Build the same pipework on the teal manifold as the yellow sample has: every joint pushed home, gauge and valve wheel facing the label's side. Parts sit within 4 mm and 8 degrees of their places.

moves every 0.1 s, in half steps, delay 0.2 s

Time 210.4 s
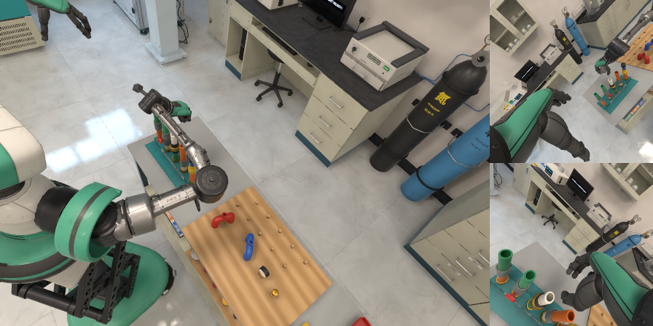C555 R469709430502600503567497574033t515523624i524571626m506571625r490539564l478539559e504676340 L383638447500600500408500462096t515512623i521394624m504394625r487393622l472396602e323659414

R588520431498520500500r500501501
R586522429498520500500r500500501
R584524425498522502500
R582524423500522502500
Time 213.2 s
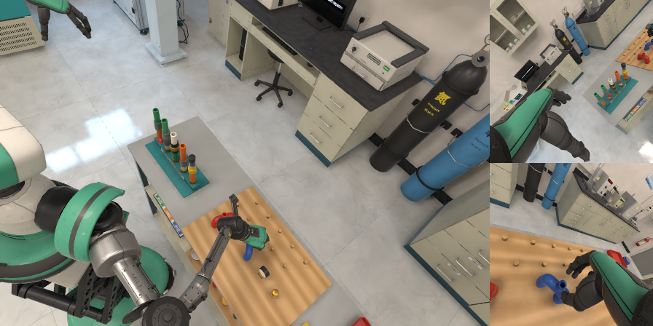C555 R544748332500600500600500507033t515523624i524571626m506571625r490540566l478539559e483672257 L382638447500600500408500462096t515512623i521394624m504394625r487393622l472396602e323659414

R502504500
R502512500
R502522500t500505500i500494500m500495500
R500530500
R500530500i500493500m500495500
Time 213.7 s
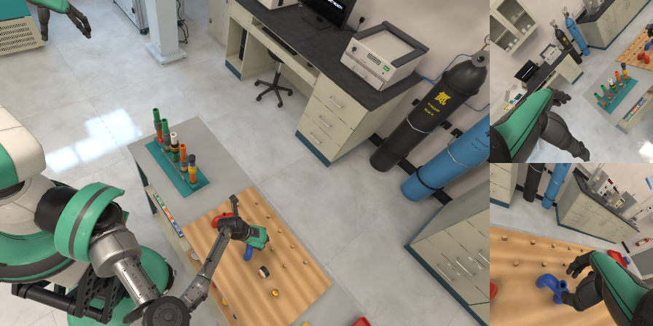C555 R544750332500600500600500507033t515523624i524571626m506571625r490540566l478539559e484672258 L382638447500600500408500462096t515512623i521394624m504394625r487393622l472396602e323659414

R500524500t500504500i500494500m500495500
R500516500t500504500i500494500m500495500
R500510500t500504500i500493499m500495500
Rt500499500i500498499m500495500
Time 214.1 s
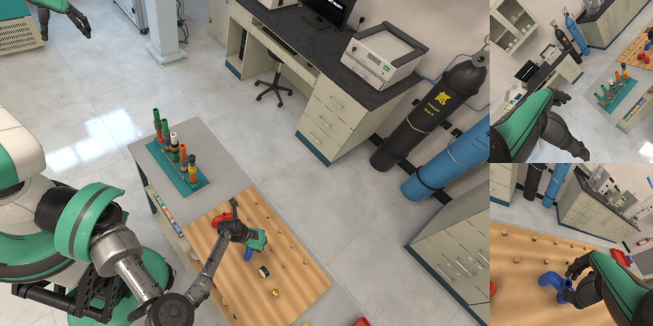C555 R545755332500600500600500507019t515528624i524562626m506564625r490540566l478539559e485673259 L382638447500600500408500462096t515512623i521394624m504394625r487393622l472396602e323659414

Rm500495500
Rt500504499i499497499m500500499
Rt501510498i499495499m500499499r500500499l501500499
Rt501512497i499495499r500500497l501500497
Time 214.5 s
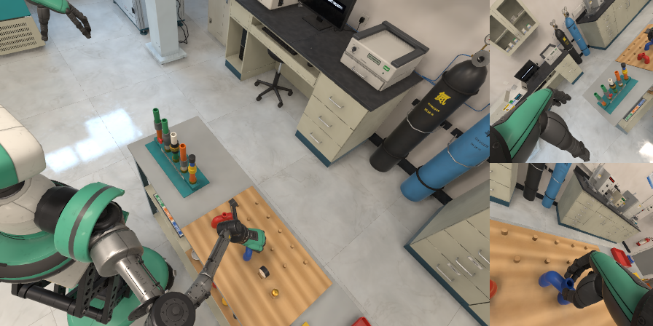C555 R545756332500600500600500507017t515527625i524560625m506559626r490540566l478539559e486673259 L382638447500600500408500462096t515512623i521394624m504394625r487393622l472396602e323659414

R500498500t501510498m500497499
R500484500i499494499r500500497
R500470504i499494498m500496498r500500497l501500498
R495454522500498498500l501500498
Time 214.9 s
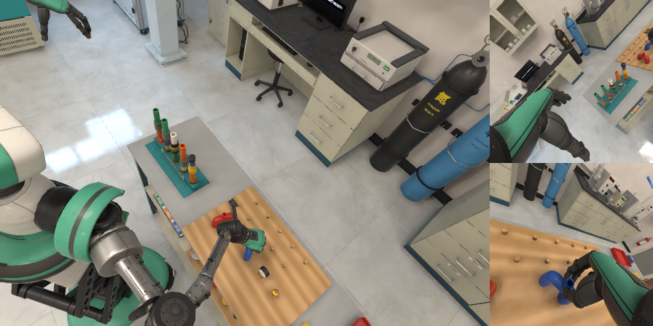C555 R545756332500600500600500507015t515530624i524560626m506560625r490540563l479539557e485673259 L382638447500600500408500462096t515512623i521394624m504394625r487393622l472396602e323659414

R487446544498494498500r500500497l500500498
R478440569500490500500t501510497l500500498e521508519
R471440583500486500500t501512497i499493498m500496498r500501497l500500498e529512529
R465438591500484500500t502513496m500495498l500501498e535510539
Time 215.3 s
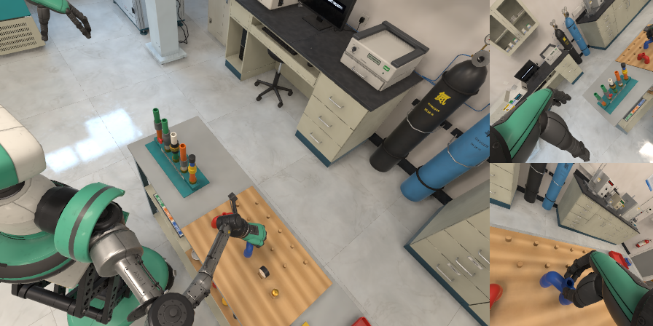C555 R543747338501600499600499510014t515530624i524559626m506560625r490540560l479540554e487672261 L382638447500600500408500462096t515512623i521394624m504394625r487393622l472396602e323659414

R461440593500484500500i498493498r500501498e539508545
R459440591500482502500r500501499l500501499e540510549
R455438589500482500500t501512497r500501499l500501499
R453438588500480500500
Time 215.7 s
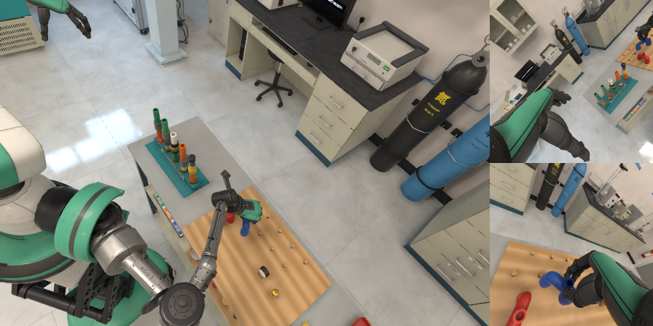C555 R536735356501600500598499520014t515531624i524560626m507560625r490541557l479540552e494674269 L382638447500600500408500462096t515512623i521394624m504394625r487393622l472396602e323659414

R449438588500480500500
R445440586500478500500i499492497r499501499
R441440582500478500500
R436440578500478500500
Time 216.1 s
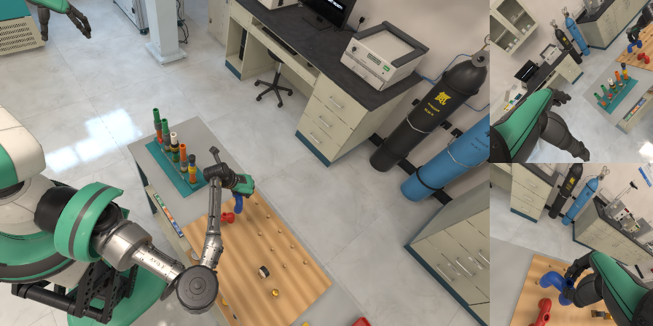C555 R526722374501600499594500534014t515531624i524560626m507560625r490541557l478541551e502675281 L382638447500600500408500462096t515512623i521394624m504394625r487393622l472396602e323659414

R434442576500478500500
R430442576500478500500
R426444574500478502500
R422446570500478500500
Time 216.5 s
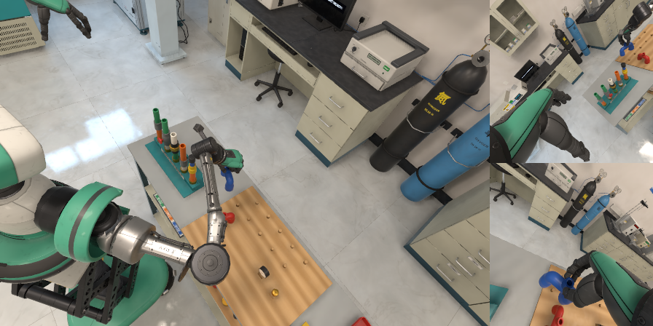C555 R511709392501600499587499550014t514530624i524559625m507560625r490542556l478541551e507675297 L382638447500600500408500462096t515512623i521394624m504394625r487393622l472396602e323659414

R418448567500478500500
R416450565500478500500
R412454561500480500500e497484590
R406462559500480500500e491480590
